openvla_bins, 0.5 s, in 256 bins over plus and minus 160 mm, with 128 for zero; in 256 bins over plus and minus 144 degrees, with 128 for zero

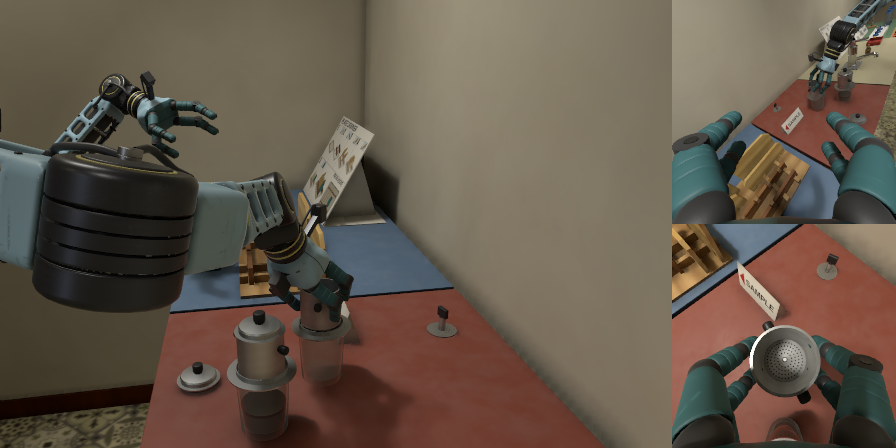R -25 114 809, 30 62 73, 86 16 -49, 48, tips 18 -32 131, 19 33 131, -19 34 131, -19 -32 131. L -287 -180 1061, 80 45 -40, -60 53 -60, 88, tips 19 52 131, 19 -52 131, -19 -52 131, -19 52 131. Base. Camera 498, 0 -95 -32

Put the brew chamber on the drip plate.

128 131 129 128 128 128 77 128 123 129 128 135 129 128 135 129 128 120 130 128 128 128 128 128 128 201 128 128 128 128 128 128 128 128 128 128 128 128 128 128 128
